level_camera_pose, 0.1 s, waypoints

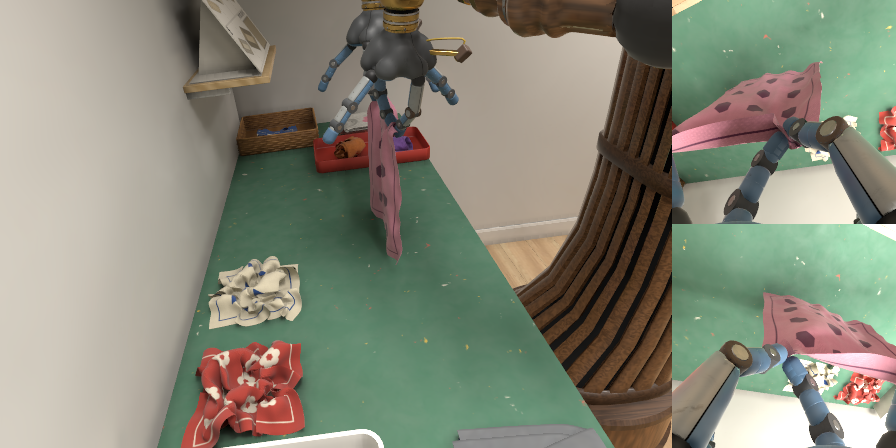R 65 306 1073, -5 99 -12, -36 -13 -92, 0, tips 0 -9 178, 140 0 161, 0 11 178, -140 0 161. L 83 306 838, -7 99 13, 50 15 -85, 0, tips 0 12 180, 146 0 157, 0 -5 172, -146 0 157. Base. Camera 644, -5 52 85, 99 10 0
R516577518495599488464487408000t500500500i500500500m500500500r500500500 L521576460493599513550515415000t500500500i500500500m500500500r500500500 B500500500

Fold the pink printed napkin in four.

R516576519495599488464487408000t500504498m500489493 L521576460493599512550514414000t500491495m500513491 B498513500
